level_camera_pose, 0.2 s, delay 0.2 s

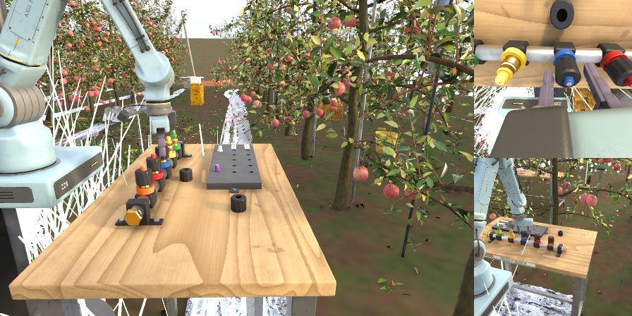R -203 213 780, 1 100 0, 26 -1 -97, 44. Camera 1155, 0 30 95, 100 0 0
R449553445501600500526499403044

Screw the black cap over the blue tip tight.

R446553442500600500593500463044
